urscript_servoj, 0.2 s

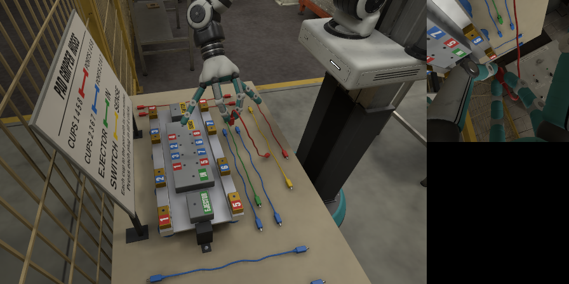R joints -8 30 112 53 55 -131, 517 229 228, -12 65 -75, -13 74 66, 15, tips 0 -14 147, 113 -37 129, 11 12 147, -11 12 147, -112 -37 129. Torso joints 806. Base. Camera 678 719 668, -16 -67 -73, -97 23 1
servoj([-0.1325, 0.5170, 1.9550, 0.9285, 0.9645, -2.2836])
rq_move(230)
set_thumb([0.000, -0.014, 0.147])
set_index([0.113, -0.037, 0.129])
set_middle([0.011, 0.012, 0.147])
set_ring([-0.011, 0.012, 0.147])
set_little([-0.112, -0.037, 0.129])
set_torso([0.806])
set_base([0.000, 0.000, 0.0000])

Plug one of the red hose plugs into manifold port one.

servoj([-0.1434, 0.6602, 1.7904, 0.9264, 0.9635, -2.2594])
rq_move(221)
set_middle([-0.020, 0.006, 0.131])
set_ring([0.020, 0.006, 0.130])
set_little([-0.113, -0.037, 0.129])
set_base([0.000, 0.000, 0.0002])
